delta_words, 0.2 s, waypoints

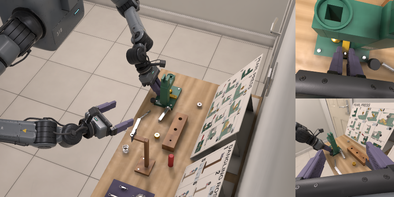R -97 1057 855, 77 21 61, 62 0 -78, 94. L 52 1282 1169, 50 84 -21, -38 0 -92, 15. Base. Camera 2114, 0 75 66, 100 0 0

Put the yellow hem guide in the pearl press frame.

R right 0 L down 1 tipaway 0 open 14 B500500500
